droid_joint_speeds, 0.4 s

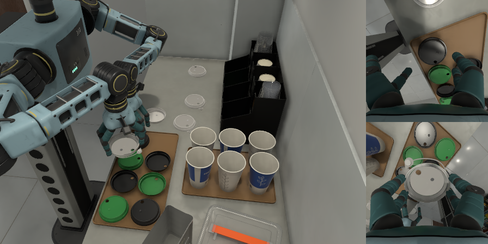R joints 112 78 -102 137 -81 93 25, 335 -255 219, 1 0 -100, -83 -56 0, 81, tips 18 -48 131, 19 49 131, -19 50 131, -19 -49 131. L joints 64 13 -86 117 -114 99 81, 288 -32 93, 0 0 -100, 94 -34 0, 112, tips 19 56 131, 19 -92 115, -19 -40 131, -19 63 131. Torso joints 806. Base. Camera 590 -845 855, -10 74 -67, 99 13 0

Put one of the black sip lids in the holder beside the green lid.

[0.00, 0.00, 0.00, 0.00, 0.00, 0.00, 0.00, 0.41, 0.000, 0.000, 0.000, 0.000, 0.000, 0.000, 0.000, 0.000, 0.000, 0.000, 0.000, 0.000, -0.08, 0.04, -0.13, -0.08, -0.15, -0.16, -0.09, 0.00, 0.000, 0.000, 0.000, 0.000, 0.000, 0.000, 0.000, 0.000, 0.000, 0.000, 0.000, 0.000, 0.000, 0.000, 0.000, 0.000]
